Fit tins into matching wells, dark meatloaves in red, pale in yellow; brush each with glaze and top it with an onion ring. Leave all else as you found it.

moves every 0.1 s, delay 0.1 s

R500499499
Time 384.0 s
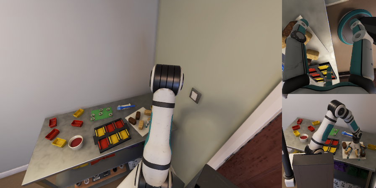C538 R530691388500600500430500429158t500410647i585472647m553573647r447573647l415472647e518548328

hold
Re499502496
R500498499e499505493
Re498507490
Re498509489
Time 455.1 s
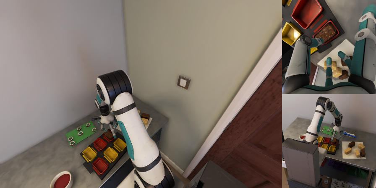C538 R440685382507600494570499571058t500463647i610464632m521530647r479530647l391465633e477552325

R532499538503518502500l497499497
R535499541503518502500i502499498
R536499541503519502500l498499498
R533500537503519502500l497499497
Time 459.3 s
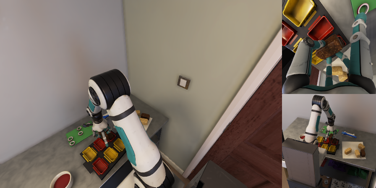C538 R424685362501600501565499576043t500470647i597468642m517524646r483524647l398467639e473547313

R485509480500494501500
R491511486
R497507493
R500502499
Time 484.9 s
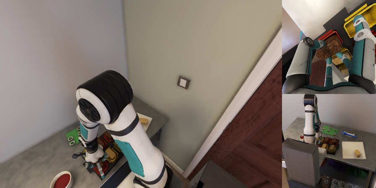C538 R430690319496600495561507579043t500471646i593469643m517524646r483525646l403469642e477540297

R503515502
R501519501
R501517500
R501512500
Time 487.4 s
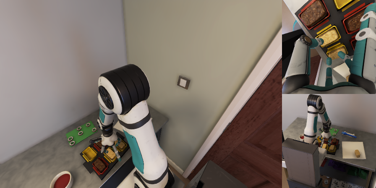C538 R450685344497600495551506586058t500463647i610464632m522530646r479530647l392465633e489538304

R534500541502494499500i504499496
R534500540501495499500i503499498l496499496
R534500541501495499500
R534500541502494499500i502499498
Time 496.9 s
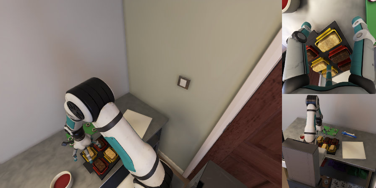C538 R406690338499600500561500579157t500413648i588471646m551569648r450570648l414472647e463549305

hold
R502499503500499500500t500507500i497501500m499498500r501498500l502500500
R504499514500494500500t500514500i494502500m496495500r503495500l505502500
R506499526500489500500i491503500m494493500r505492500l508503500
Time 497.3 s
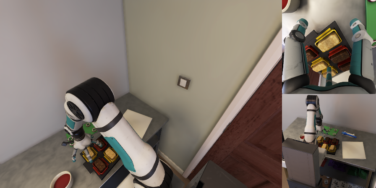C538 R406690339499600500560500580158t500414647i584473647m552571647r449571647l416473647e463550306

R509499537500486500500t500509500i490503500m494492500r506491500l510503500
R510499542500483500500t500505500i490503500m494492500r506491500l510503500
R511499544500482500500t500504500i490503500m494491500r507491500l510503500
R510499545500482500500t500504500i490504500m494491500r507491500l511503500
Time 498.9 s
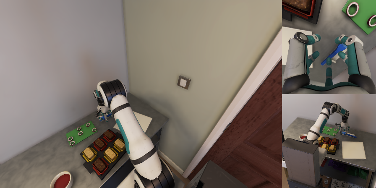C539 R421690414500600499459501591065t500454647i537488647m522530647r478530647l464488647e469575343

R506501527501485500500t500502499i496501499m498497499r502497499l504501499
R505504521501489500500t500507498i487504496m492490496r508489496l513504496
R504511517501494500500t500502500i499500500m500499500r501500500l501500500
R504515513t500504501m501502501r499502501
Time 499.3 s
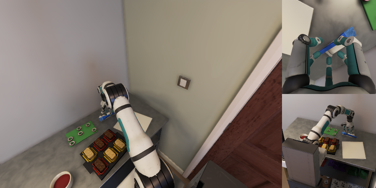C539 R424692426500600500441500581049t500462646i529491645m518524645r482524645l471490645e469583348

R502511507500500500500t500501500i501500500m501501500r499502500l499500500
Rt500502501i503499501m502503501r498503501l497499501
Rt500501500
R501499499r498502501
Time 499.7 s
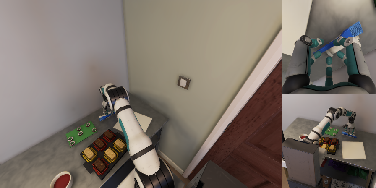C539 R424696429500600500441500581052t500464647i532490646m519527646r481527646l469490646e469587349

Rm501501500
hold
hold
R500502498
R500511498500501500500
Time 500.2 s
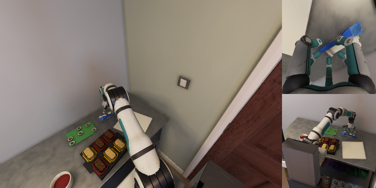C539 R424696429500600500441500581054t500465647i533489647m521528647r480528647l467489647e469587349

R501520498500502500500
R501523499
R500520499t500503500i497501500m499498500r502498500l503501500
R501512499t500506500i494502500m497495500r504495500l506502500
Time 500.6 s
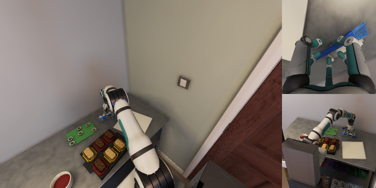C539 R424705428500600500442500582054t500465647i533489647m521528647r480528647l467489647e468592351

R501504499t500509500i490503500m495493500r506492500l509503500
Rt500511500i489503500m493491500r506491500l511504500
Rt500511500i488504500m493490500r507490500l512504500
Rt500511500i488504499m500500499r500500499l513505499
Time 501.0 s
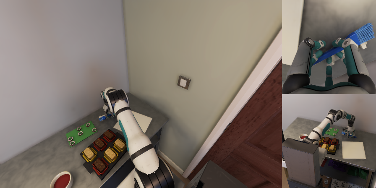C539 R424707428500600500442500582038t500475647i525491648m517523648r484522648l475491648e468593351

Rt500511500i487506499l514506499
Rt500505500i491505498m501502498l509505498
Rt500506500i492505498l508505498
Rt500502498i494504496m497495498r503494498l507504496
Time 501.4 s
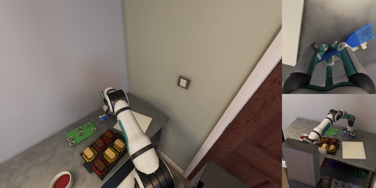C539 R424707428500600500442500582033t500486647i515493648m517525647r484525647l485493649e468593351

Rt500507496i487506492m492488495r508487495l513506492
Rt500511492i481508487m488481490r512481490l520508486
Rt500512492i479508485m487479488r513479488l522510484
Rt500505497i488506492m493488494r507488494l512507492
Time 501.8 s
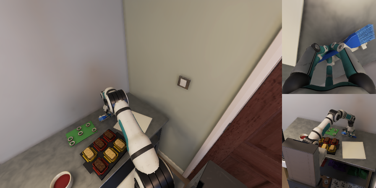C539 R424707428500600500442500582026t500491644i512494646m515523646r486522646l488493647e468593351

Rt500498501i496504497m498495498r502495498l504505497
Rt500504498i488507492m493488494r507488494l513508492
Rt500511493i480510486m488482489r512481488l521510485
Ri479510485m487480488r513480487l522511484
Rr512480488
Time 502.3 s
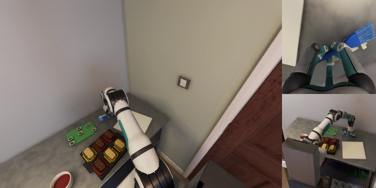C539 R424707428500600500442500582024t500492644i511493646m515522646r486522646l489493646e468593351

Rm488481489
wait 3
R501498499
R501489499
R501476499
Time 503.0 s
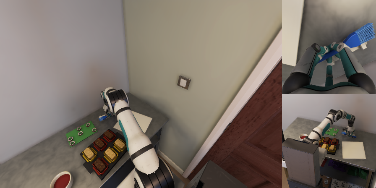C539 R425706428500600500442500582024t500492643i511493646m515521646r487521646l489493646e468592351

R500469500
R501471499
R501481499
hold
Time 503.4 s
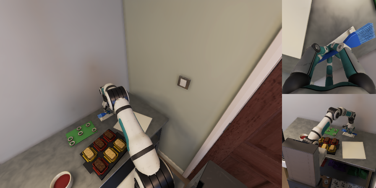C539 R424694428500600500442500582024t500492643i511493646m515521646r487521646l489493646e469585349

hold
hold
B499504500
B497514500
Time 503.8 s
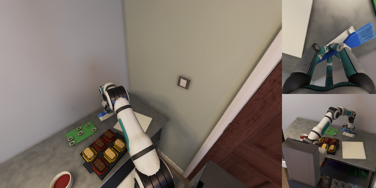C539 R424695428500600500442500582024t500492643i511493646m515521646r487521646l489493646e469585348

B494526500
B492537500
B490545500
B489552500
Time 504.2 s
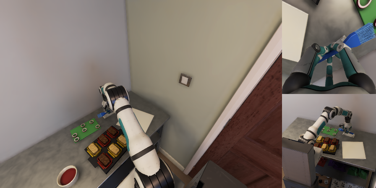C539 R424694428500600500442500582024t500492643i511493646m515521646r487521646l489493646e469585348

B488557500
B487559500
B487558500
B488556500
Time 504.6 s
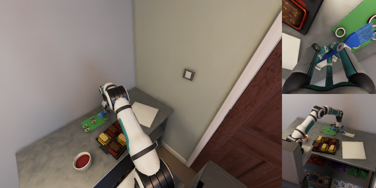C538 R425694428500600500442500582024t500492643i511493646m515521646r487521646l489493646e469585349

B489551500
B490544500
B492536500
B495526500
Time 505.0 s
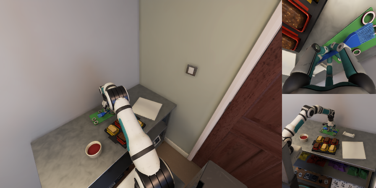C538 R425694429500600500442500582024t500492643i511493646m515521646r487521646l489493646e469585350

B497514500
hold
hold
hold
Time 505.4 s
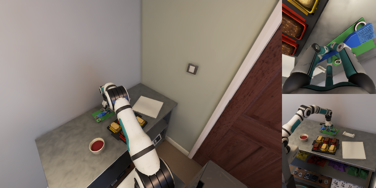C539 R425695429500600500442500582024t500492643i511493646m515521646r487521646l489493646e469586349

hold
hold
hold
hold
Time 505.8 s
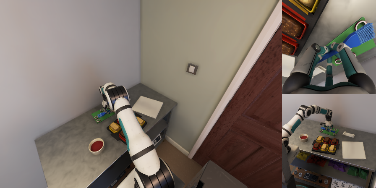C539 R424694428500600500442500582024t500492643i511493646m515521646r487521646l489493646e469585349

hold
R501497494501499499500
R501494482503498497500
R501489468506496494500
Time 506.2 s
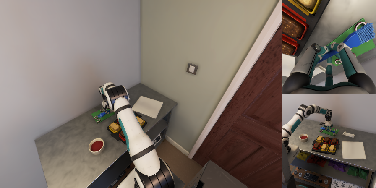C539 R425694425502600502441500581024t500492643i511493646m515521646r487521646l489493646e469581346

R501485455508495492500
R501484447510494490500
R502484445510493489500
R502483445510493489500
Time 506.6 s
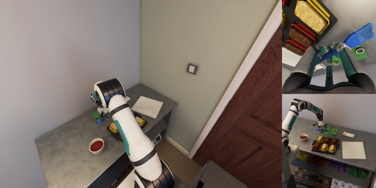C538 R425687404515597517434497575024t500492643i511493646m515521646r487521646l489493646e466563331

R502483445509494489500m488482489
R503484445509494489500
R503485445510494489500
R502485449510494490500
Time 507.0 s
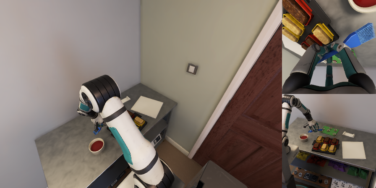C538 R426680381528590534426498568024t500492643i511493646m514521646r487521646l489493646e465552314

R502487456509494490500
R502493465507495491500
R502502474504497495500
R503506483
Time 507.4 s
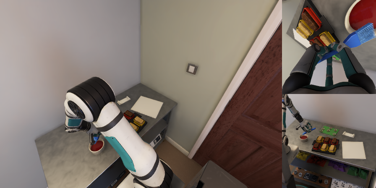C538 R427677365535582546421499561024t500492643i511493646m514521646r487521646l489493646e463549304

R502505492
hold
R501500500
hold
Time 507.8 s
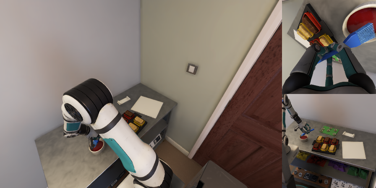C538 R427679363535582546421500562024t500492643i511493646m514521646r487521646l489493646e463549304

hold
R502503500
R502509500
R502515500
R501518500501500500500
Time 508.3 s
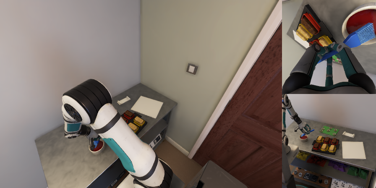C538 R427683363535582546421500562024t500492643i511493646m514521646r487521646l489493646e460551305

R502519500
R501517500500500500500
R501511500
R502505500
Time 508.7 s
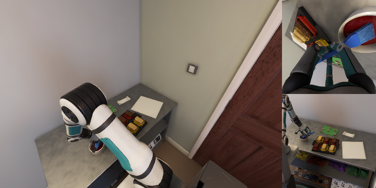C538 R427690363536581546421500562024t500492643i511493646m514521646r487521646l489493646e456555307

hold
hold
hold
R501498500
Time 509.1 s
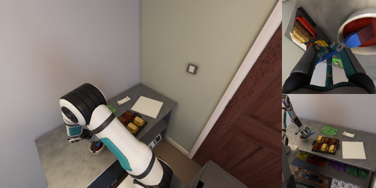C538 R428691363536581546421500562024t500492643i511493646m514521646r487521646l489493646e456555307

R501495500
R501490500
R501482500
R502475500
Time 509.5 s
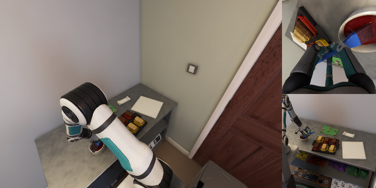C538 R427687363536581546421500562024t500492643i511493646m514521646r487521646l489493646e458553306

R505474505500502501500
R509478511500506501500
R513488516499511502500
R515497519499515504500
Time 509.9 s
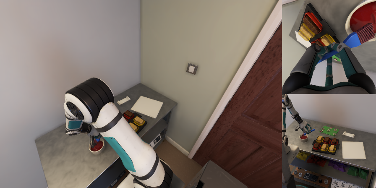C538 R430678367538582542427498568024t500492643i511493646m514521646r487521646l489493646e464549306

R517501522500518504500
R518502523500518504500
R519503524500518505500
R520503525500518505500
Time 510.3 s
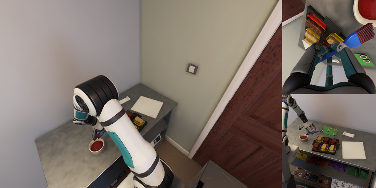C538 R438679377542585531448495585024t500492643i511493646m514521646r487521646l489493646e466551313

R520502525499518504500
R520502525499518504500
R520503525500518505500
R520503525500518505500
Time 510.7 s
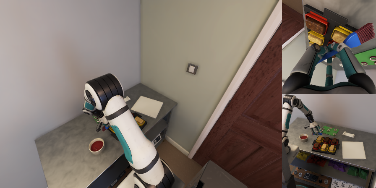C538 R446681388543588518474493596024t500492643i511493646m514521646r487521646l489493646e469555322

R520503525499518504500
R519502525499518504500
R519503525500518504500
R520503524500518504500
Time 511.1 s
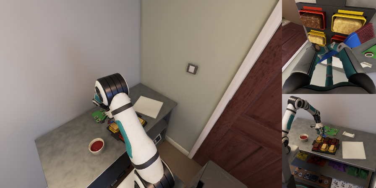C538 R454683398541591505502494600024t500492643i511493646m514521646r487521646l489493646e473559331

R520502524500518505500
R520502524500518505500
R520503525500518504500
R520503525500518504500
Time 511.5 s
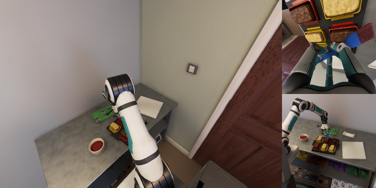C539 R462684409535594494530495595024t500492643i511493646m514521646r487521646l489493646e478565340

R520503524500518505500
R520502523500518505500
R517503520500517504500
R513505515500515503500
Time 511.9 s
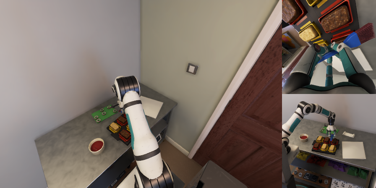C539 R470686419525596485555499583024t500492643i511493646m514521646r487521646l489493646e484571347

R510513510500509502500
R508520505
R513515495
R520504486
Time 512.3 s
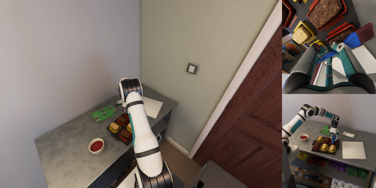C539 R475693421522596482562500579024t500492643i511493646m514521646r487521646l489493646e486575350

R524499481
R524499480
R523499480
R523499481
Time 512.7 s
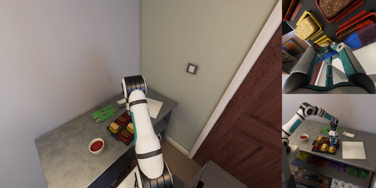C539 R485693413522596483561500579023t500492643i511493646m514521645r487521646l489493646e491568347

R524500481
R522500483
R505499496
R486499510
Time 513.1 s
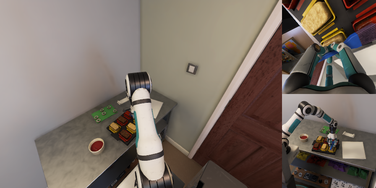C538 R491693408522596483561500579023t500492643i511493646m514521645r487521646l489493646e494564345

R475500518
R476500517m489482490
R493499504i481510486
R513499490
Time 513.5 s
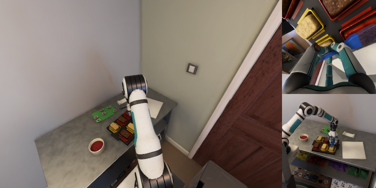C539 R484693413522596483561500579023t500492643i511493646m514521645r486521646l489493646e491568347

R524499481
R525499480
R524499481
R523500482
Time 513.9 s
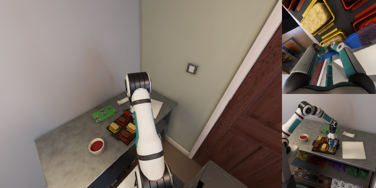C539 R494693406522596483561500579023t500492643i511493646m514521645r487521646l489493646e495562344

R523499482
R523499481
R524499481
R524499481
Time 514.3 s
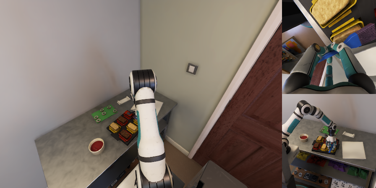C539 R504693398522596483561500579023t500492643i511493646m514521645r487521646l489493646e500558340

R524499481
R523499481
R523500481
R521500483r512480488
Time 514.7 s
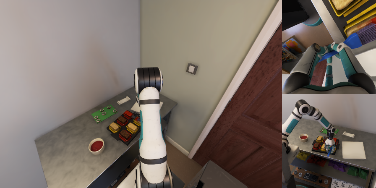C539 R514693390522596483561500579023t500492643i511493646m514521645r487521646l489493646e505554336

R505500496i481510487
R486499511
R476499518
R476500517
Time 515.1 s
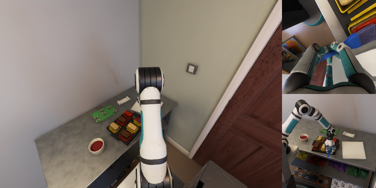C538 R511693393522596483561500579023t500492643i511493646m514521645r487521646l489493646e503555338

R492500505
R511500491m490482490l521512484
R523499482
R524499481
